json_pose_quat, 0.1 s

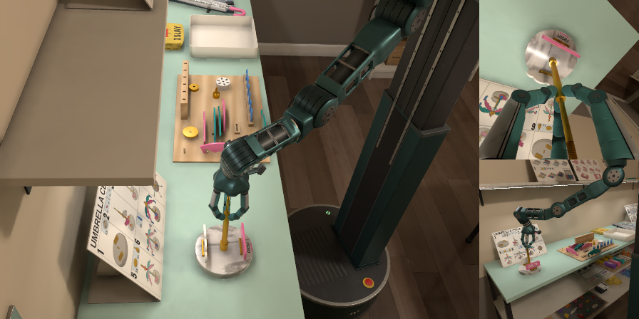R 603 211 192, 11 17 -98, 28 94 20, 10, tips 0 -13 152, 12 7 152, -12 7 152. Base. Camera 881 904 1183, -27 -64 -72, -94 32 7
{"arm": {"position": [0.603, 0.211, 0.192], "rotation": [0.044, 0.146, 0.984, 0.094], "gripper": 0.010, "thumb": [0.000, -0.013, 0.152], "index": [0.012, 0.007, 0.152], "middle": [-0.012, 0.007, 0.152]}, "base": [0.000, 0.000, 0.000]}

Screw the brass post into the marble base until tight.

{"arm": {"position": [0.602, 0.212, 0.193], "rotation": [0.049, 0.235, 0.967, 0.090], "gripper": 0.000, "thumb": [0.000, 0.006, 0.142], "index": [-0.009, -0.005, 0.137], "middle": [0.011, -0.006, 0.137]}}
